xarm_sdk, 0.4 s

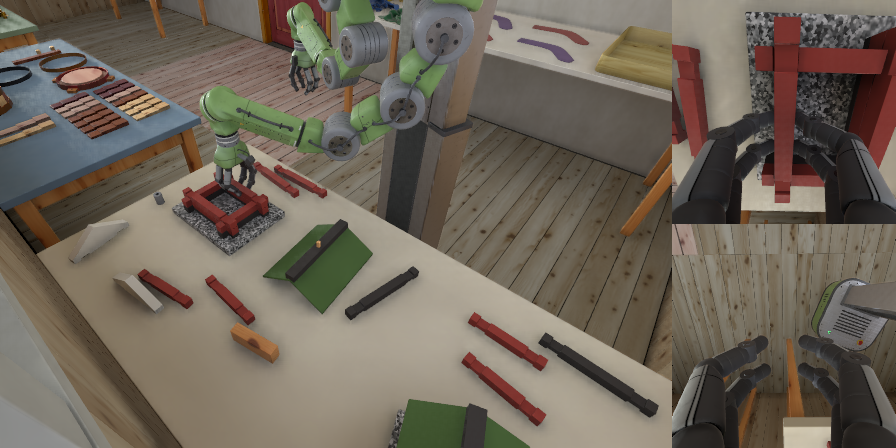R 69 -498 109, 0 0 -100, -34 94 0, 33, tips 19 -25 146, 18 24 146, -18 24 147, -18 -24 147. L 489 -81 71, 0 2 -100, 94 34 0, 16, tips 18 16 146, 18 -16 146, -18 -16 146, -18 16 146. Base. Camera 670 801 756, -36 -62 -70, -87 49 0
right.set_servo_cartesian([69.4, -498.1, 108.8, -179.9, 0.1, -159.9])
right.set_gripper_position(222)
right.move_thumb(18.9, -24.6, 146.1)
right.move_index(18.4, 24.3, 146.5)
right.move_middle(-18.4, 24.3, 146.7)
right.move_ring(-18.4, -24.3, 146.6)
left.set_servo_cartesian([489.2, -80.6, 71.5, 179.8, -1.0, 110.0])
left.set_gripper_position(108)
left.move_thumb(18.4, 16.1, 146.4)
left.move_index(18.4, -15.9, 146.4)
left.move_middle(-18.4, -15.9, 146.1)
left.move_ring(-18.4, 16.2, 146.1)
base.move(0.0, 0.0, 0.0)

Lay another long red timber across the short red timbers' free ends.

right.set_servo_cartesian([69.3, -498.0, 108.9, -179.9, 0.0, -159.9])
right.move_thumb(18.9, -24.7, 146.1)
right.move_index(18.4, 24.2, 146.4)
right.move_middle(-18.4, 24.4, 146.6)
right.move_ring(-18.4, -24.1, 146.5)
left.set_servo_cartesian([489.1, -81.0, 71.4, 179.8, -1.0, 110.0])
left.set_gripper_position(158)
left.move_thumb(18.4, 19.6, 147.0)
left.move_index(18.4, -19.2, 147.0)
left.move_middle(-18.4, -19.1, 146.7)
left.move_ring(-18.4, 20.2, 146.6)
base.move(0.1, 0.1, 0.0)
